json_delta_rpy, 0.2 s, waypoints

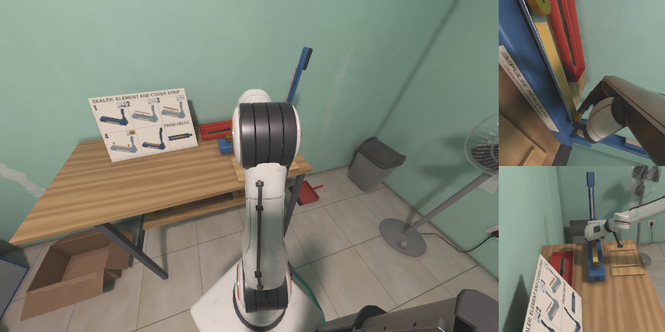R 520 -526 85, -28 -65 -70, 92 -39 0, 9, tips 22 43 177, 22 84 178, 9 62 94, -14 58 83, -30 58 76. Base. Camera 2 99 566, 54 -49 -69, -68 -73 0

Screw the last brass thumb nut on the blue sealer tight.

{"arm": {"position": {"x": 1.4, "y": -0.7, "z": 0.1}, "rotation": {"roll": 0.0, "pitch": 0.0, "yaw": -5.3}, "grip": 0.00, "thumb": {"thumb_x": 1.8, "thumb_y": 24.3, "thumb_z": -7.8}, "index": {"index_x": 3.6, "index_y": -22.4, "index_z": -9.0}, "middle": {"middle_x": 0.0, "middle_y": 0.5, "middle_z": -4.0}, "ring": {"ring_x": -1.1, "ring_y": 1.4, "ring_z": -2.3}, "little": {"little_x": 0.2, "little_y": 0.6, "little_z": -1.9}}}
